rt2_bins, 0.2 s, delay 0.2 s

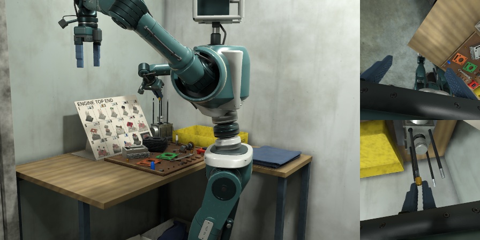R 424 -591 1082, -20 -68 -71, 96 -28 -1, 11. L 430 231 1283, 0 0 -100, 0 -100 0, 110. Base. Camera -190 1443 1330, 23 -96 -18, -97 -24 2

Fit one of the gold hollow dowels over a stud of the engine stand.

0 128 128 120 128 128 128 255 128 128 128 128 128 128 0 128 128 128
